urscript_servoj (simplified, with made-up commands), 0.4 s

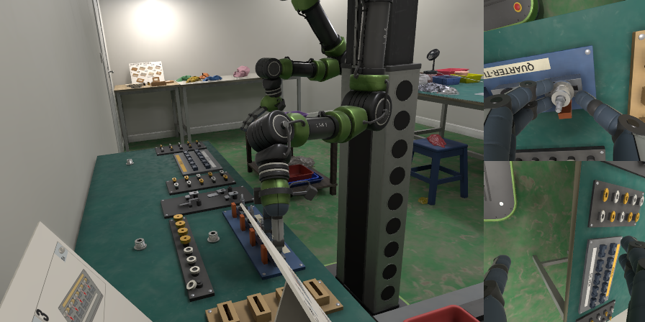R joints -8 -46 143 0 -109 0, 225 -201 122, 47 6 -88, 87 12 47, 126, tips 0 -75 146, 12 74 147, -12 74 147. L joints 20 -3 101 -28 -76 -125, 440 394 41, -1 -8 -100, 30 95 -7, 25, tips 0 22 145, 12 -21 146, -12 -20 146. Torso joints 702. Base. Camera 706 1006 450, -30 -90 -31, -94 33 -6
right: servoj([-0.1410, -0.7965, 2.4934, 0.0003, -1.9035, 0.0047])
right: rq_move(0)
right: set_thumb([0.000, -0.075, 0.146])
right: set_index([0.012, 0.074, 0.147])
right: set_middle([-0.012, 0.074, 0.147])
left: servoj([0.3466, -0.0532, 1.7601, -0.4927, -1.3191, -2.1839])
left: rq_move(203)
left: set_thumb([0.000, 0.022, 0.145])
left: set_index([0.012, -0.021, 0.146])
left: set_middle([-0.012, -0.020, 0.146])
set_torso([0.702])
set_base([0.000, 0.000, 0.0000])

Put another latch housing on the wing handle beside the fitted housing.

left: servoj([0.3234, -0.0433, 1.8727, -0.4701, -1.4138, -2.2673])
left: rq_move(202)
left: set_thumb([0.000, 0.021, 0.145])
left: set_index([0.012, -0.021, 0.147])
left: set_middle([-0.012, -0.021, 0.147])
set_base([0.000, 0.000, -0.0001])
